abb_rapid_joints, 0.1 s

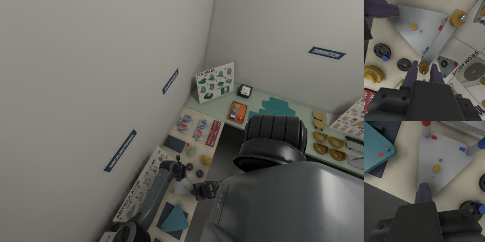R joints -30 22 -53 91 22 -30 2, 108 -62 42, 34 23 -91, 57 -82 0, 0. L joints 44 -11 -107 65 -62 -37 -86, 233 -120 112, 0 -1 -100, 94 35 -1, 31. Torso joints 745. Base. Camera 188 -59 1019, 21 -43 -88, -90 -43 0
T_ROB_R: MoveAbsJ [-30.2,21.7,-53.0,91.0,22.4,-30.3,2.2], vmax, fine, tool0;
T_ROB_R: g_MoveTo 0.0;
T_ROB_L: MoveAbsJ [44.2,-10.8,-107.4,65.1,-61.7,-36.8,-86.3], vmax, fine, tool0;
T_ROB_L: g_MoveTo 30.7;
Set_torso [744.6];
Set_base [0.0,0.0,0.0];

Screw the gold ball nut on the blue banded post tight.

T_ROB_R: MoveAbsJ [-30.0,21.4,-52.9,90.4,22.1,-30.0,2.4], vmax, fine, tool0;
T_ROB_R: g_MoveTo 0.4;
T_ROB_L: MoveAbsJ [39.5,-8.8,-100.0,64.8,-63.2,-43.6,-65.8], vmax, fine, tool0;
Set_base [-0.2,-0.2,0.0];
